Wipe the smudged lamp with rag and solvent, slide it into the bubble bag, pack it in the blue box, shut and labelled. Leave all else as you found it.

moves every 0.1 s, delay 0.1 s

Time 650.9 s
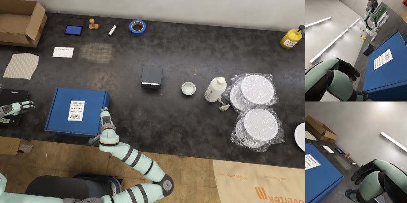C568 R440748329479591537492461592020t513523604i518556605m504555605e510740251 L345748338527591532419540457036t513485604i518437606m504437605e259699273

done
